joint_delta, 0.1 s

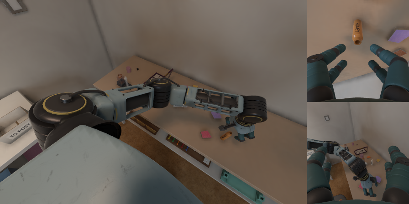R joints 38 28 13 114 104 -93 72, 447 -175 472, 25 95 -17, 96 -27 -12, 112, tips 19 -66 131, 19 66 131, -19 66 131, -19 -66 131. L joints 64 2 -75 76 49 -77 -57, 522 -105 113, 30 -22 -93, 59 81 0, 45, tips 19 30 131, 19 -31 131, -19 -31 131, -19 31 131. Torso joints 700. Base. Camera 109 47 621, 44 39 -81, 66 -75 0

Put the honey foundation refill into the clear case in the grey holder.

Rt500500500i500500500m500500500r500500500 L487502492495489519501492t500495500i500505500m500505500r500495500 B500500500
